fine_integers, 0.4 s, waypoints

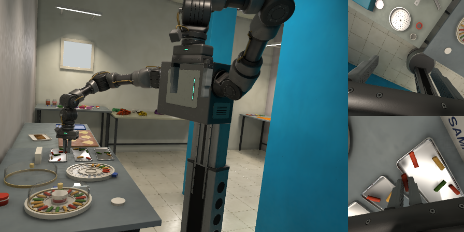R 441 -579 59, 1 0 -100, 71 -70 1, 11. L 488 403 486, 0 0 -100, 0 -100 0, 110. Base. Camera 1010 930 509, -67 -73 -13, -75 66 9
44068,-57908,5874,28932,12135,75,1096,48773,40329,48619,-31415,14,11,11000,0,0,0

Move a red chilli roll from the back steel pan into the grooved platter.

40734,-44202,5789,26090,17428,45,1075,48826,40343,48599,-31419,14,9,11000,-2,-1,1
